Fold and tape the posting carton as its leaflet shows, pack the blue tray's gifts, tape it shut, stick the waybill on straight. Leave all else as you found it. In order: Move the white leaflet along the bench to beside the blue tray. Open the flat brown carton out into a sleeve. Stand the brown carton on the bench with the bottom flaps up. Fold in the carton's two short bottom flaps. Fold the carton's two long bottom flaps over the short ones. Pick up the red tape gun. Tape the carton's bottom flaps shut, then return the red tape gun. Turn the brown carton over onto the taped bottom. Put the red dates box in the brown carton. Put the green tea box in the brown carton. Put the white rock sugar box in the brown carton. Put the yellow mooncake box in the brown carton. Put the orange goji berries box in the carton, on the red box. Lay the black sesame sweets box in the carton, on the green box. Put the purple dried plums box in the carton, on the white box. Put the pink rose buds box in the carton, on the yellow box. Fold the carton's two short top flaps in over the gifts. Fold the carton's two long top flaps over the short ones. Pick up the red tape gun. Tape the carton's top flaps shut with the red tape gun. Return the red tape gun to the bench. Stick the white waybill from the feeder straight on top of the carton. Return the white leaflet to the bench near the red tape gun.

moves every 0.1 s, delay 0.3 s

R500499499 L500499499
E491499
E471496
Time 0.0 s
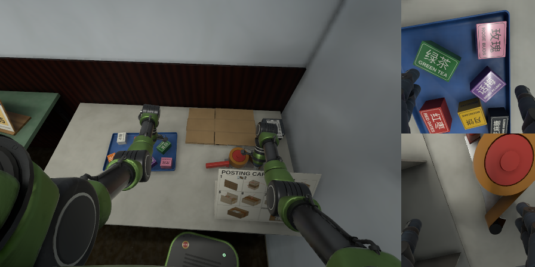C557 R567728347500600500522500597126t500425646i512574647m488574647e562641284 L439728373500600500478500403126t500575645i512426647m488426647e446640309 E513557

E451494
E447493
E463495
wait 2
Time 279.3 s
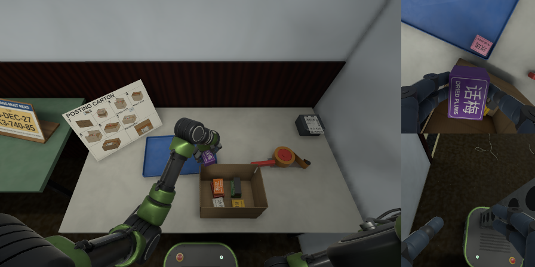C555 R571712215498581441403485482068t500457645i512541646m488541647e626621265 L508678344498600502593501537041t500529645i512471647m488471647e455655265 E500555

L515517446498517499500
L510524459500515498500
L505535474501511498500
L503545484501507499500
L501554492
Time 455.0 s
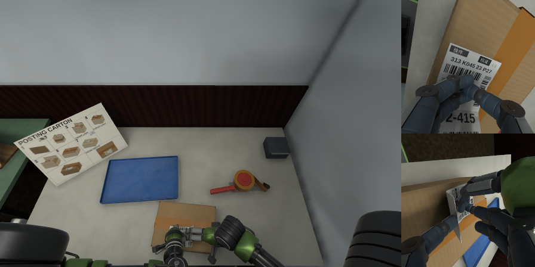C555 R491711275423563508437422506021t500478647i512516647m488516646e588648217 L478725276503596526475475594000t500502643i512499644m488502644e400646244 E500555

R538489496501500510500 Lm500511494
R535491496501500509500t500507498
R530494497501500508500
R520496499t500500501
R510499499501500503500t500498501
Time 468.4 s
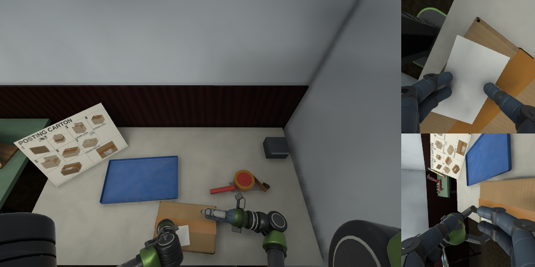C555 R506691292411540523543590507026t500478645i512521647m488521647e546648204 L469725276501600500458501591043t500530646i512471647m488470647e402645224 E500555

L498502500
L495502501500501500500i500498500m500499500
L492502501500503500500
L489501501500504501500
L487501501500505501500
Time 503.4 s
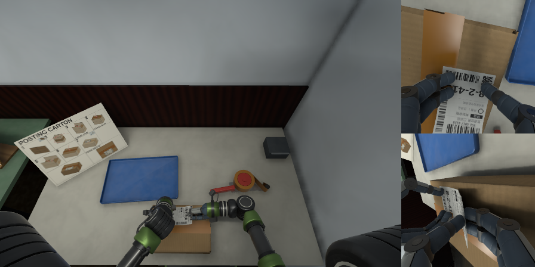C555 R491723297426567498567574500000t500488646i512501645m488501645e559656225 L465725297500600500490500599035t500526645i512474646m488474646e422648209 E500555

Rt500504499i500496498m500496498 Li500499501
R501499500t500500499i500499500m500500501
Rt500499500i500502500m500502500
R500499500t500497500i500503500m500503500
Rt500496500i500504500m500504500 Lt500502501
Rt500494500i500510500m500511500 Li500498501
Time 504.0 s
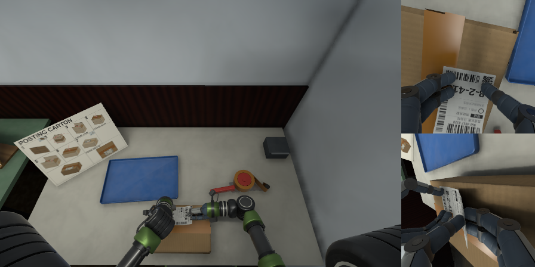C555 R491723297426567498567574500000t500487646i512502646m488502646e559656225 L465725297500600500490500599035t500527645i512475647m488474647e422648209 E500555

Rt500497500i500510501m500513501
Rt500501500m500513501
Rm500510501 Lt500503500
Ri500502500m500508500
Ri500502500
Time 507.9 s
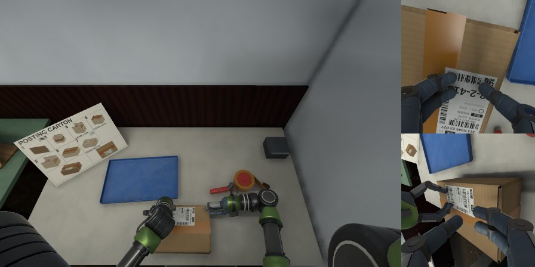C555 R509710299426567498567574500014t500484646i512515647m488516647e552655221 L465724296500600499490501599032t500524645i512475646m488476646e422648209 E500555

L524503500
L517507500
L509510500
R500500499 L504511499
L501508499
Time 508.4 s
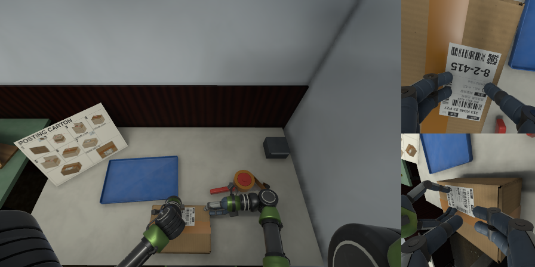C555 R509710299426567498567574500014t500484646i512515647m488516647e552655220 L475723296500600500490500599043t500531645i512471647m488470647e419650218 E500555

hold
Li500499500
hold
Lt500500501
hold
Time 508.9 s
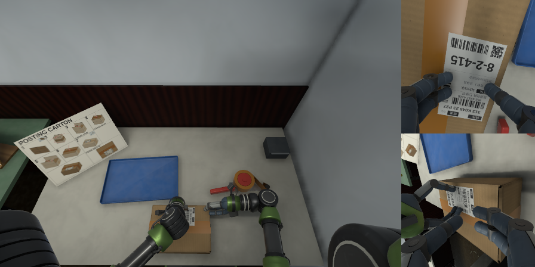C555 R509710299426567498567574500014t500484646i512515647m488516647e552655221 L477725297500600500490500599044t500531645i512471646m488471646e420651219 E500555

Li500498501
hold
Lm500499501
hold
hold
L500499499
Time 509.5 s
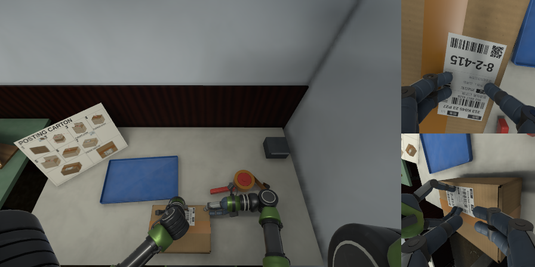C555 R509710299426567498567574500014t500484646i512515647m488516647e552655221 L477725296500600500490500599043t500531645i512471646m488470646e420651219 E500555

L502494499
L508491500
L516491500500501500500i500501500
L523495500m500501500
L526499499m500501499
L522503499
L515507499
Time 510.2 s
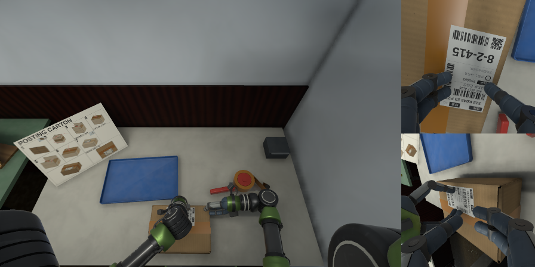C555 R509710299426567498567574500014t500484646i512515647m488516647e552655220 L482722296500600500490500600045t500531646i512470647m488469647e420652222 E500555

L508510499
L503511499
L500508499
L499506499
hold
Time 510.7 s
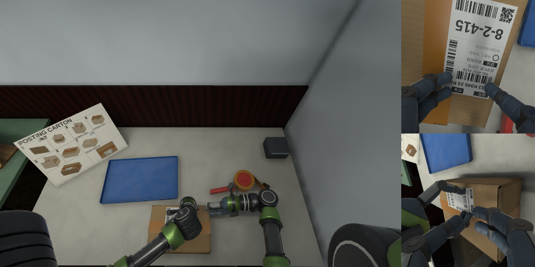C555 R509710299426567498567574500014t500484646i512515647m488516647e552655220 L488725296500600500491500600044t500531646i512470647m488470646e422654227 E500555

hold
Lt500500499
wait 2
Lt500499500
Lt500498500i500502500m500501500
Lt500495500i500504500m500504500
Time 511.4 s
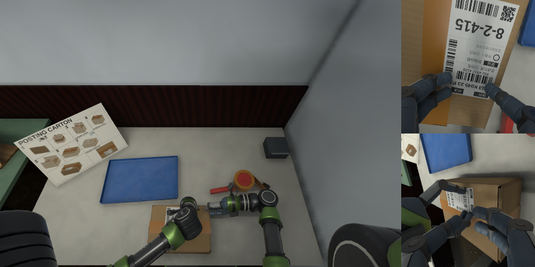C555 R509710299426567498567574500014t500484646i512515647m488516647e552655221 L488725296500600500491500600044t500532645i512470646m488470646e423654228 E500555

Lt500493499i500506499m500505499
L499504499
L499499499i500504500m500503500
L499493499t500499501i500501501m500500501
L498485500t500501501i500499501m500498501
L496479500t500506502i500496501m500495501
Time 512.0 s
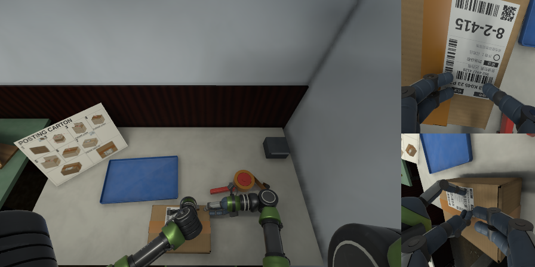C555 R509710299426567498567574500014t500484646i512515647m488516647e552655221 L488725296500600500490500600036t500527644i512473645m488474645e422654227 E500555

L492475500t500505501
L492481499
Lm500499500
hold
hold
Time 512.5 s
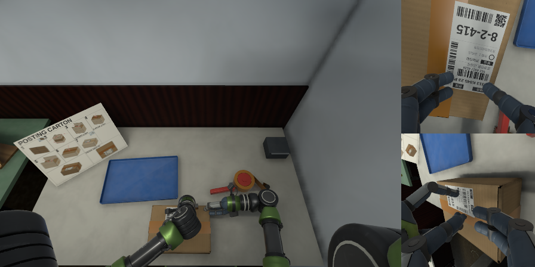C555 R509710299426567498567574500014t500484646i512515647m488516647e552655220 L487719296500600500491500600042t500530646i512471647m488471647e421653226 E500555

L486503500
L473506500
L463508499
L463508498
L467509499
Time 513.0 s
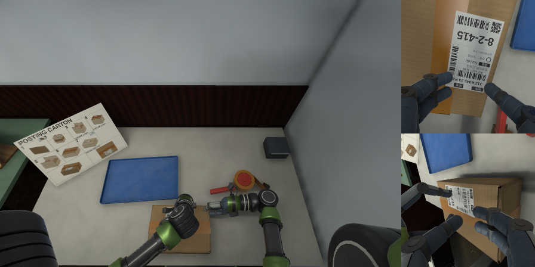C555 R509710299426567498567574500014t500484646i512515647m488516647e552655220 L483717296500600500491500600044t500531646i512470647m488470647e419652221 E500555

L474511499
L482512500
L488513500
L494513500
L497512499
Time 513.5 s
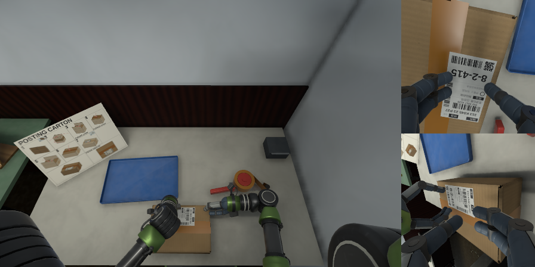C555 R509710299426567498567574500014t500484646i512515647m488516647e552655221 L469721296500600500491500600044t500531646i512470647m488470647e421648210 E500555

L500508500
hold
L500505499
hold
hold
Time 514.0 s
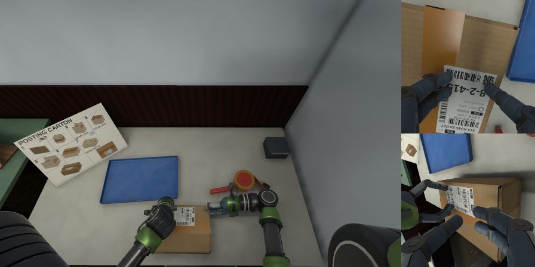C555 R509710299426567498567574500014t500484646i512515647m488516647e552655221 L466725297500600500491500600044t500531645i512470646m488470646e421648210 E500555

hold
hold
R500499495 L500501499t500504500i500496500m500496500
R500498490 L500496499t500505500
R500497485499499500500 L499491500t500505500i500495500m500495500
R499498481498498501500 L498487501i500498500m500498500
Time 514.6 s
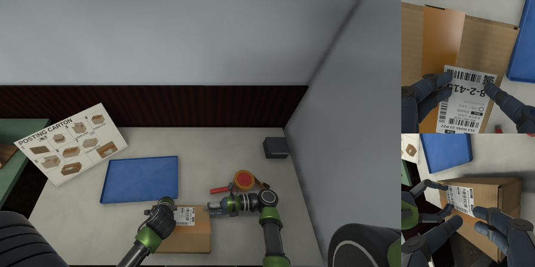C555 R509710299426567498567574500014t500484646i512515647m488516647e552655221 L466725296500600500491500600044t500531645i512470646m488470646e421648210 E500555

R498499475496497501500 L496485502t500499500
R497500470494496502500 L494484504t500499500i500501500m500501500
R496501466491494502500 L492483505
R495502464490493502500 L491482506
R495503462489493502500 L490482507
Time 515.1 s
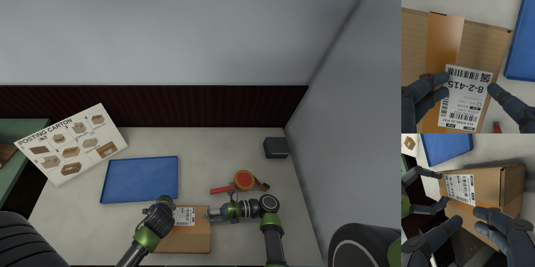C555 R509709289425566493566575499014t500484646i512515647m488516647e551653214 L465720297500600500491500600052t500535645i512466646m488466646e422647208 E500555

R495503461489493503500 L490482507
R495503461489492503500 L490482507
R495502463490492503500 L490482506
R497501476 L493488504
R499501488
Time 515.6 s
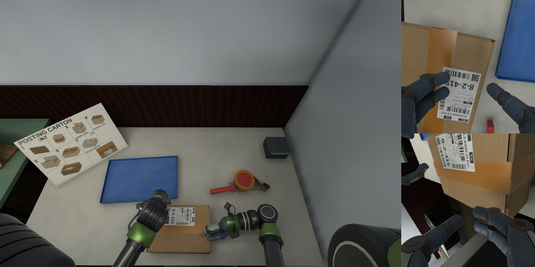C555 R506710272425560474564577493014t500484646i512515647m488516647e551651209 L461712300500600500491500600051t500535645i512467646m488467646e427647205 E500555

L499499501
R500500500499500500500
hold
hold
hold
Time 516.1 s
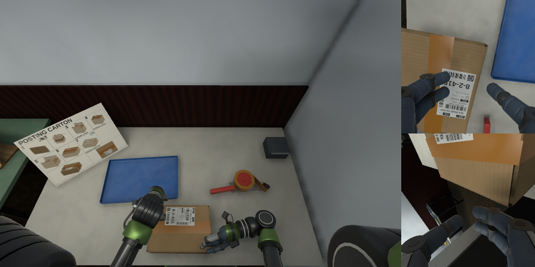C555 R506711265425558468563577492014t500484646i512515647m488516647e552650207 L459709301500600500491500600051t500535645i512467646m488467646e429647204 E500555

B499505500
B497515500
B496526500
B494536500
B492544500
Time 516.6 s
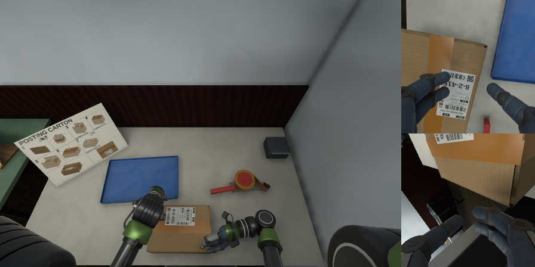C555 R505711265425557467563577491014t500484646i512515647m488516647e551650207 L458708301499600500491500600051t500535645i512467646m488467646e428647204 E500555

B491552500
B490557500
B490561500
B489563500
B489563500
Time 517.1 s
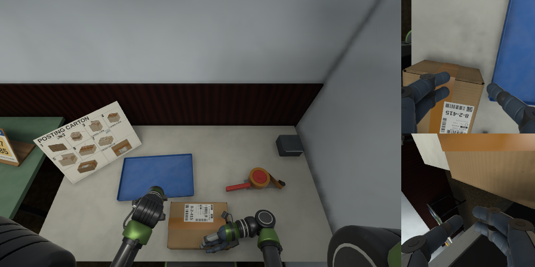C555 R505711265425557467563577491014t500484646i512515647m488516647e552650207 L458709301500600500490500600051t500535645i512467646m488467646e428647204 E500555

B489561500
B490558499
B491553499
B492546500
B494538500
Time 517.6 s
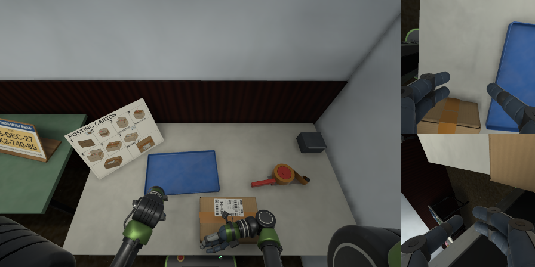C555 R506711266425558467563577491014t500484646i512515647m488516647e553650208 L459709301500600500491500600051t500535645i512467646m488467646e430647204 E500555

B495529500
B497519500
hold
hold
hold
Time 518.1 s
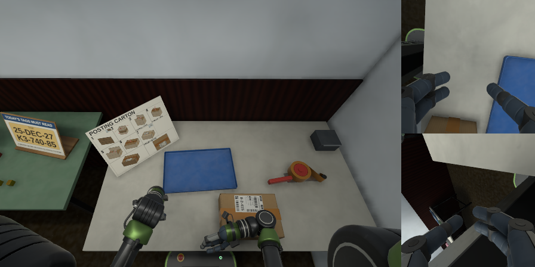C555 R507711266425558467563577491014t500484646i512515647m488516647e553650208 L460709301500600500491500600051t500535645i512467646m488467646e430647204 E500555

hold
hold
hold
R498500499
hold
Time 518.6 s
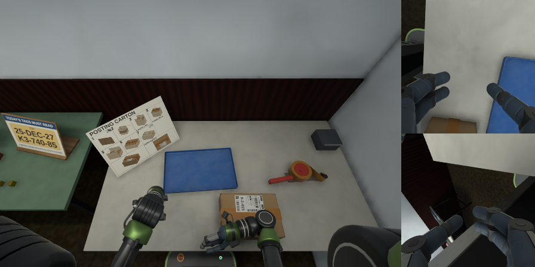C555 R505711265425557467563577491014t500484646i512515647m488516647e551650207 L458709301500600500490500600051t500535645i512467646m488467646e428647204 E500555

hold
hold
L497497514500497500500t500495500i500505500m500505500
L492495530501493501500
L485491548501490501500t500495500i500505500
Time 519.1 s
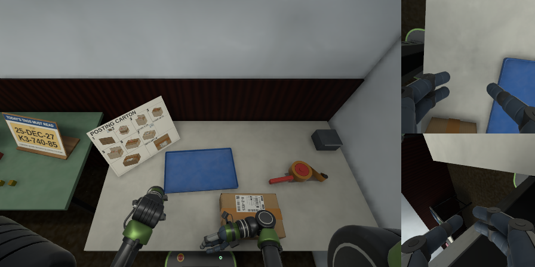C555 R506711265425557467563577491014t500484646i512515647m488516647e552650207 L459709301500600500491500600051t500535645i512467646m488467646e429647204 E500555

L479489558501489502500t500495500i500504500m500505500
L474485564501489503500t500495499i500504499
L470483564501489504500t500498500i500502500m500502500
L468481563500489504500t500495499i500504499m500504499
L467479561500490503500t500489497i500508498m500508498
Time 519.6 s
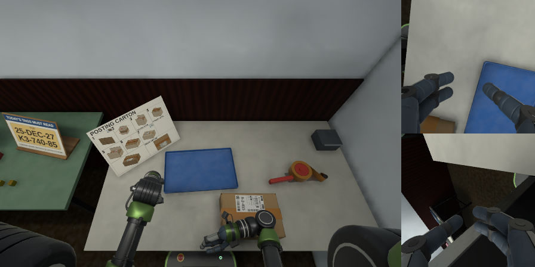C555 R506711265425557467563577491014t500484646i512515647m488516647e552650207 L453706318499600501479499598038t500528645i512473646m488473646e437653214 E500555

L468478561500491502500t500501501i500500501m500500501
L468477561501491502500m500497501
L469477561501491502500m500496501
L470476560501491501500
L470475560501492500500t500501500i500499500
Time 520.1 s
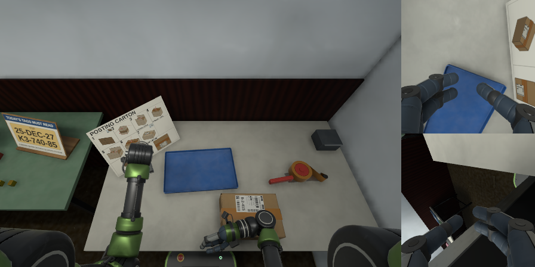C555 R506711265425557467563577491014t500484646i512515647m488516647e552650207 L437696349495600500462498593031t500524645i512476646m488476646e445658249 E500555

L470474560502492500500
L470475560502492499500
L470475560502491499500
L469476560502491498500
L468478560502492498500
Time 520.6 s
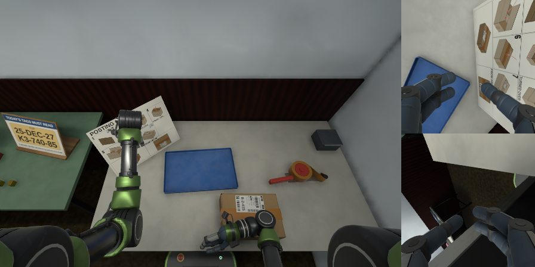C555 R506711265425557467563577491014t500484646i512515647m488516647e552650207 L423685377495600500450497587035t500527646i512475647m488475646e442651278 E500555

L466484559502493498500
L467491557501494498500
L473500546500496498500
L481507532500498498500
L490508516500499499500
